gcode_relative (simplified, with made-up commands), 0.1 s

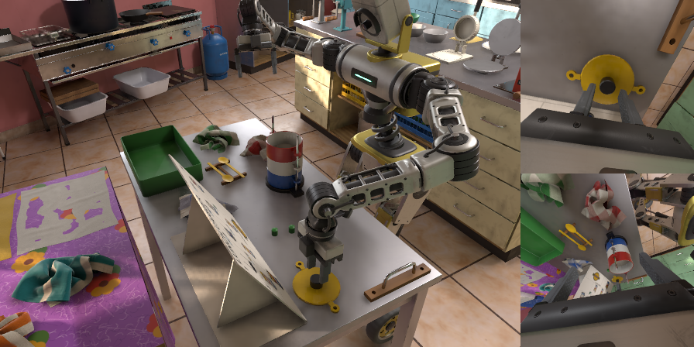R 332 -283 309, 11 41 -91, -97 26 0, 110. L 515 367 55, 1 0 -100, 1 100 0, 42. Base. Camera 904 879 757, -36 -75 -56, -89 46 -4

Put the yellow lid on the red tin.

T2 G91 G1 X0.0 Y0.0 Z-7.5
